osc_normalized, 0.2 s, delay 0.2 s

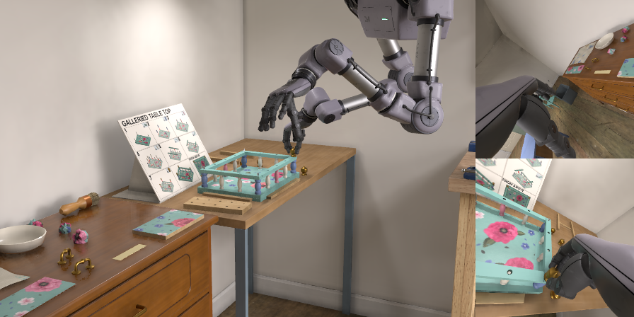R 222 -365 108, 0 0 -100, 44 -90 0, 16, tips 13 31 124, 22 62 125, 5 63 125, -12 43 56, -28 40 51. L 465 288 315, 12 34 -93, -88 -40 -26, 96, tips 15 12 123, 26 -105 124, 5 -106 125, -16 -106 122, -40 -102 103. Base. Camera 910 1766 604, -21 -95 -23, -98 22 -1

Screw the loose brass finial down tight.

[0.000, 0.000, 0.000, 0.000, 0.000, 0.000, 0.93, -0.085, -0.239, 0.122, 0.012, 0.121, 0.047, 0.000, 0.120, 0.064, 0.000, 0.000, 0.000, 0.000, 0.000, 0.000, 0.000, 0.000, 0.000, 0.000, 0.000, 0.000, -1.00, 0.000, 0.000, 0.000, 0.000, 0.000, 0.000, 0.000, 0.000, 0.000, 0.000, 0.000, 0.000, 0.000, 0.000, 0.000, 0.000, 0.000, 0.000]
